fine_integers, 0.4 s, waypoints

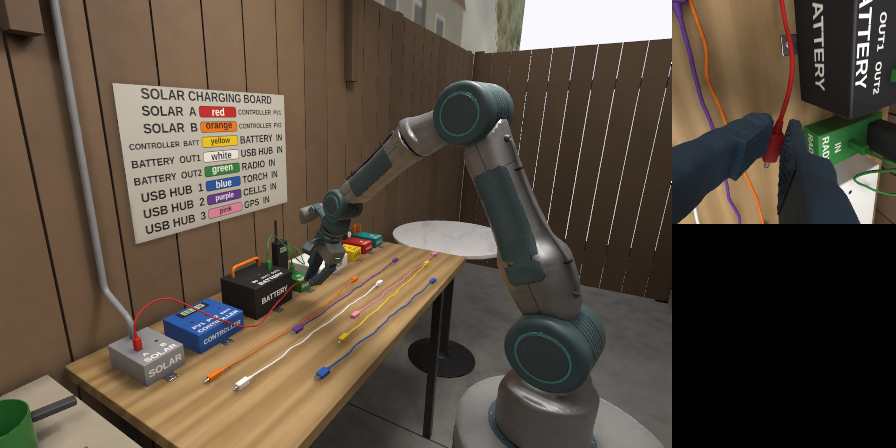R 635 -25 84, 44 2 -90, 87 -25 43, 11. Base. Camera -72 662 513, 64 -72 -27, -74 -67 0
63490,-2501,8416,22309,17348,5399,1145,0,0,0

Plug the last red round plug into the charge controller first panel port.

62687,5819,10099,23892,12546,9782,5,0,23,1
